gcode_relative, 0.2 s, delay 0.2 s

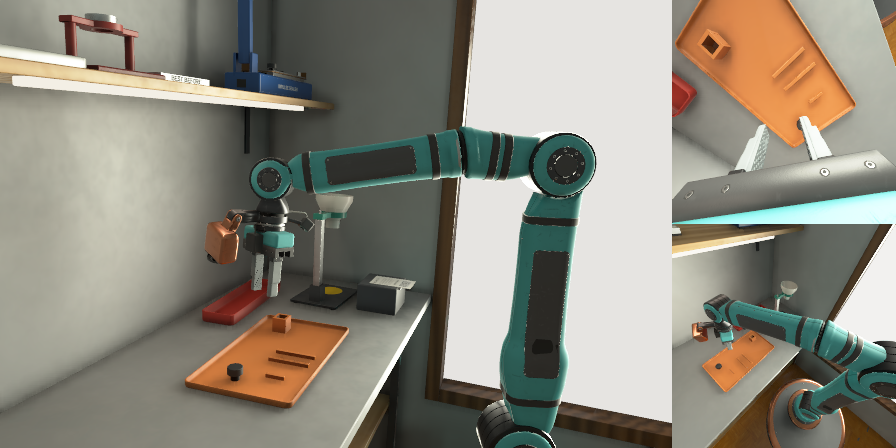R 452 379 165, -1 8 -100, -100 0 1, 44. Camera -387 993 503, 71 -68 -19, -69 -72 4

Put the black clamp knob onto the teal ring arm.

G91 G1 X-9.3 Y26.0 Z-22.5 A-1.5 B-0.5 C5.6 S43.9
